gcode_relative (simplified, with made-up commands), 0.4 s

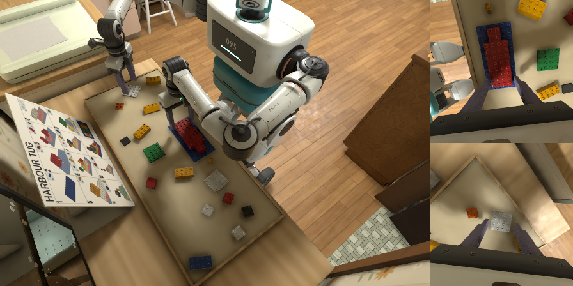R 407 -331 54, 0 0 -100, -79 -61 0, 74. L 348 -30 55, 0 0 -100, 100 -8 0, 73. Base. Camera 638 489 816, -36 -40 -84, -77 64 2

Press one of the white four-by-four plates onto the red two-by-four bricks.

T2 G91 G1 X11.8 Y68.0 Z14.4 A0.0 B-0.1 C2.3 S72.5
